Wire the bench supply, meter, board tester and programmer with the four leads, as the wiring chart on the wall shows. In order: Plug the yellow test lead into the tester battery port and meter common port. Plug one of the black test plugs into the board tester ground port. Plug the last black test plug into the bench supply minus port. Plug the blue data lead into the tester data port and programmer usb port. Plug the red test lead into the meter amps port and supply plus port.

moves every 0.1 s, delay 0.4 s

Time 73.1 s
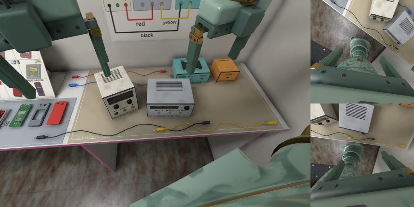C554 R532553315499600500591500542110e603515312 L463544292499600501591500542110e404489251 E475554

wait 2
L501500501501500499500
L503501504502501498500
L505502508504502497500e499503502
R500499499 L506502512506503496500e498503501
L508502514507504494500e497504501
L510501518509504493500e495506502
L512501522511505492500e494508503
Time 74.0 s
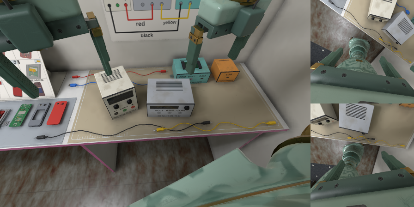C554 R532553315499600500591500542110e603515312 L464545293501600503591498541110e404490251 E475554

L514499525514507491500e494509503
L516497528516508490500e492511503
L517494530518510489500e492512504
L518490532521511489500e491513503
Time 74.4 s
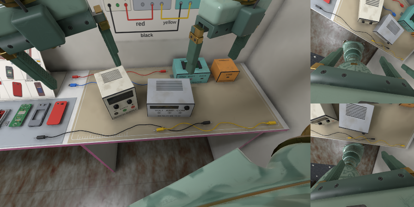C554 R532553315499600500591500542110e603515312 L468546300510599514593485535110e403492252 E475554

L520486533524512489500e491514503
L521482533526514489500e491516504
L521475532529516489500e490515502
L521469528532517489500e490518503
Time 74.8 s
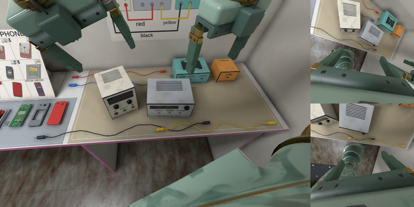C554 R532553315499600500591500542110e603515312 L475544312528590533592466516110e400496254 E475554

L521465523534518490500e490519503
L521461516537519491500e489520502
L519457508540520492500e491521503
L517456497542520493500e488522500
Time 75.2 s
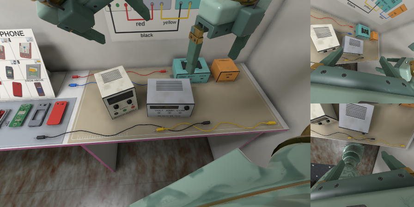C554 R532553315499600500591501542110e603515312 L484536326550567556586452481110e397502255 E475554

L514457487544520494500e490523501
L512460477544520496500
L513467468543520499500
L515478461541520502500e497510502
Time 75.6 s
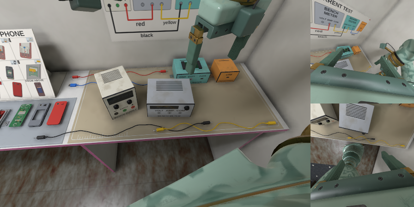C554 R532553315499600500591501542110e603515312 L493517331576521562565471430110e392512257 E475554

L515490455539521505500e498508502
L514502450536522508500e499503501
L510513447534523511500
L506524447533525513500e501499501
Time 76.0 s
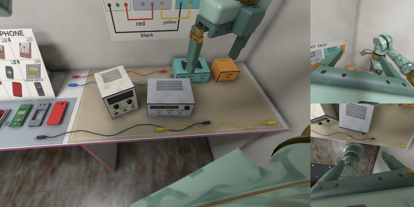C554 R532553315499600500591500542110e603515312 L499503319591487539541522411110e390517257 E475554

L501534449531526515500e500503502
L495543453528526517500e501501502
L487549457525525518500e500497499
L480553463523525520500e500498500
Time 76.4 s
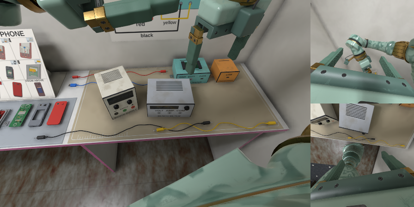C554 R532553315499600500591500542110e603515312 L503507300599489505511563423110e390517256 E475554

L474554470521524522500e501499501
L469554477518522524500e502497501
L464552483515520524500e502497501
L460547489513519524500e503497502
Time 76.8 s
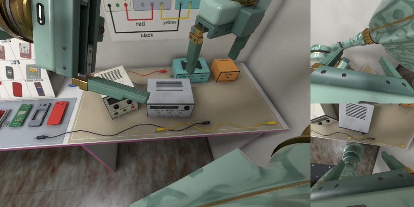C554 R532553315499600500591501542110e603515312 L500525281594518470470585457110e390518256 E475554

L458542494512517524500e502499502
L457537498510514524500e503498502
L457531501508512524500e500498500
L458525503507510523500e502497501
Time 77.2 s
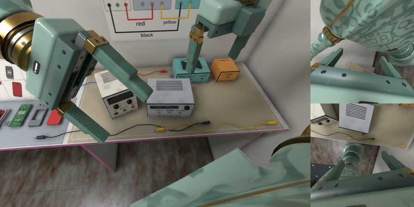C554 R532553315499600500591501542110e603515312 L486547273569555454435576493110e390518256 E475554

L461520504506508521500e501497500
L464516505505506520500e501499501
L467512506505505519500e501499501
L471508506504504517500e500498500
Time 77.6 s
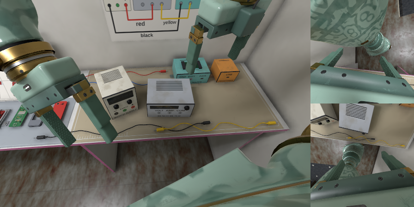C554 R532553315499600500591501542110e603515312 L468562272537580452415549516110e390518256 E475554

L474506505503502514500e502498501
L478504504503501512500e501498500
L482503503503501511500e501500501
L486501503502501509500e500499500
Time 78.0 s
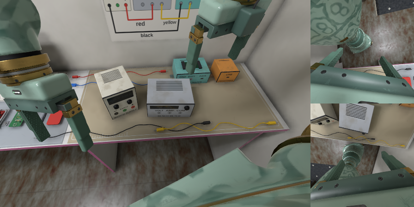C554 R532553315499600500591500542110e603515312 L453568275510590456406523527110e390517256 E475554

L489500502501500507500e500499500
L492500501501500505500
L496500500
hold
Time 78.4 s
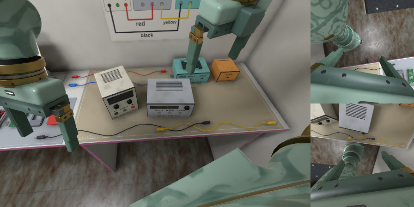C554 R532553315499600500591500542110e603515312 L445570277494591460404506529110e390517256 E475554

L500500500
hold
hold
R505508505501505500496 L504505500500502501496
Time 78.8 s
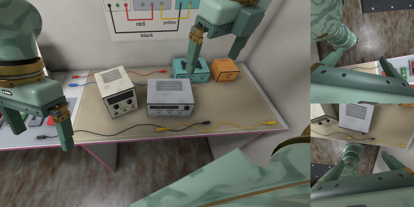C554 R532553315499600500591500542110e603515312 L442570277488591461404500529110e390516256 E475554

R510517511501510500488 L509510501500505501489
R516525517502514501500 L514516503501507501500
R519529521502516501493 L516519503501508501492
R520531522503518500500 L518523503501509501500
R519531522503519500492 L520524503501510501492
R519531522503519500500 L520525504501511501500
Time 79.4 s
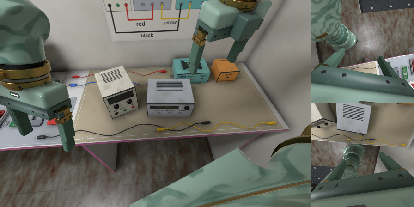C554 R535558318499600501594500533098e607520310 L444573278486591462406499533099e393518260 E475554

R520531522503518500493 L520525504501511501492
R520531522503518499500 L520525505501511501500
R520531522503519499493 L521525504501511501492
R520531522503519499500 L521525504501511501500
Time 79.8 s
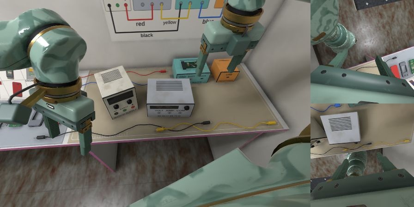C554 R543571327499600505600500507083e613529306 L452583280479591465411497546083e401523268 E475554

R520532522503518499492 L520525504501510501491
R520531522503518499500 L520525504502510500500
R520531522503519499493 L520525504502511500493
R520531522503519499500 L520524504502510501500e524516509
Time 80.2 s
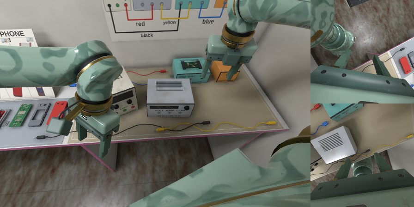C554 R550583336502600508598500482069e616533303 L459593281472591469419495558067e409527273 E475554

R520531522503518499492 L519522505502510501494
R519530522503518499500 L517520504501509500500
R519530521503518498495 L515518503501508500496
R517526519503516498500 L513516503501507500500
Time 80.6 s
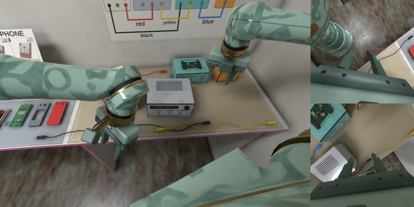C554 R560599347506599510588499453054e617537302 L469605284466591476431492572051e423534280 E475554

R514522516502513499500 L511513502501505500500
R510517512502510499500 L509510501501504500500
R507512509501508499500 L507508501501504500500
R504506505
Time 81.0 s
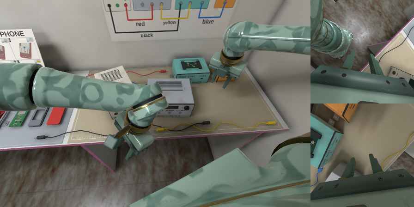C554 R568612356511599511573499432041e615539305 L476614285462591482440491580041e432539282 E475554

R501501501501501500497 L501501500500500500497
hold
L500499499500500500500
hold
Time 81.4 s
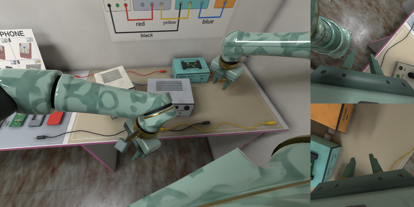C554 R572619361514599511563500422041e613540307 L479618286461591485445490583041e436541282 E475554

hold
hold
hold
hold
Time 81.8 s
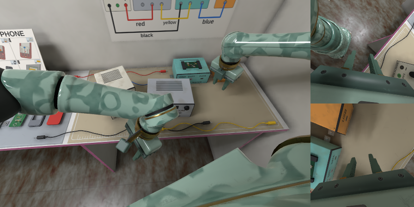C554 R572619361514598511562500422038e613540307 L480618286461591485445490583038e436541282 E475554

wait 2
B501501497
B503503488
B507505474
B511508460
B514511449
B516513439
B519514432
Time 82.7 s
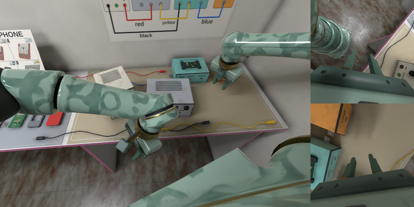C554 R572619361514598511562500422038e613540307 L480618286461591485445490583038e436541282 E475554

L500500500 B521515426
B521515424
B521515424
B520515427
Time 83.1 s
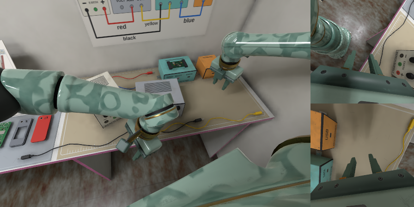C554 R572619361514598511562500422038e613540307 L480618286461591485445490583038e436541282 E475554

B518514432
B516512440
B514510450
B510508462
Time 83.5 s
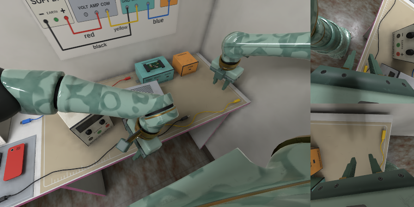C554 R572619361514598511563500422038e613540306 L480618286461591485445490583038e436541282 E475554

B506506475
hold
hold
hold
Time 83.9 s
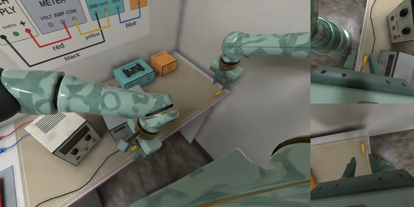C554 R572619361514598511563500422038e613540307 L480618286461591485445490583038e436541282 E475554

hold
hold
E501499
E516494
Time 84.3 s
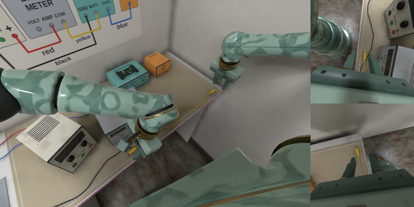C554 R572619361514598511563500422038e613540307 L480618286461591485445490583038e436541282 E475554

E542484
E568474
E576471
E561476
hold
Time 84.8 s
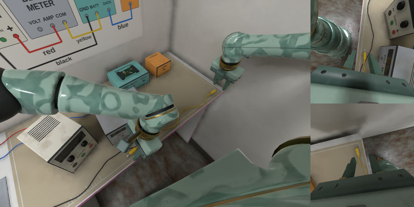C553 R576619359514598511560500420038e615540303 L481619287460591487448490585038e438541284 E477553

hold
hold
hold
hold
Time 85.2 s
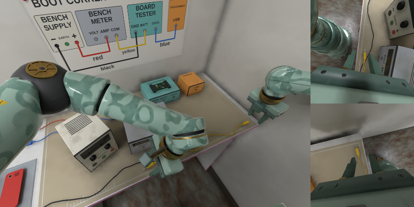C547 R607621333516598507537500407038e630543269 L497621288458591497472490595038e454543297 E492547

hold
R500502501500500500491 L500501501500500500494
R501512506 L500511508
R501524512500501500494 L501522515500500500497
R501531513 L501530516
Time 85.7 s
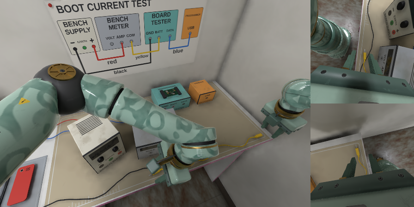C546 R612622327517598506532500405038e632543262 L500621288458591500477490597038e457544299 E495546

R501532510 L501531512
R501526504 L501526506
R500518501 L500518502
R500509499 L500509500
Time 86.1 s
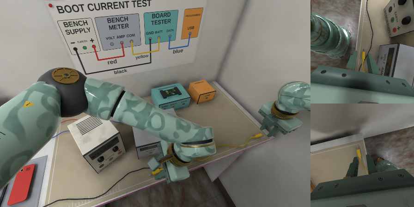C546 R613629331517598505531500405024e629545268 L500628293458591499477490597029e459549298 E495546

R499503499 L500503499
hold
hold
R500500500500500500476 L500499500500500500471
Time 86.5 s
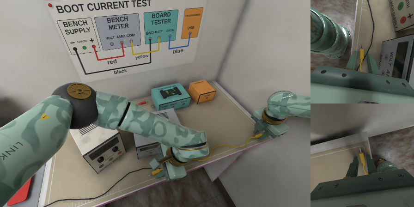C546 R613638333517598505531500405024e627548271 L500637295458591499477490597029e460554297 E495546

hold
hold
hold
hold
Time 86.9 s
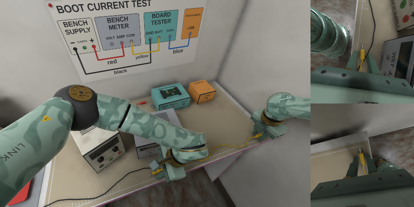C546 R613639332517598506531500405023e627548271 L500638295458591500477490597029e460554297 E495546

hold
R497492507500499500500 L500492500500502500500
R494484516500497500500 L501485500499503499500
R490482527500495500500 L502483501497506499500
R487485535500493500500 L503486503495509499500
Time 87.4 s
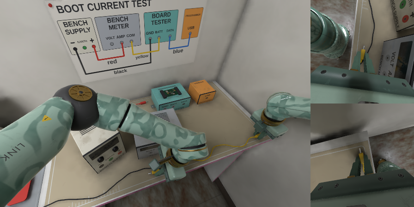C546 R613639333517598506531500405011e627548271 L500638295458591499477490597010e460554297 E495546

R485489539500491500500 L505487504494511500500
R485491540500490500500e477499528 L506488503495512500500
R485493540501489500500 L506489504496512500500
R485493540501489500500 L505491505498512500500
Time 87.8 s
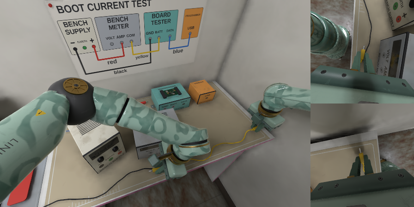C546 R610634341516598506536500407012e625548275 L501632296459591500484493598010e460551298 E495546

R486494537500490500500 L505493505499510500500
R488494534500491500500 L504495504500509500500
R490496526501493499500 L504496504500507499500
R493497519501495499500 L503497502500506499500
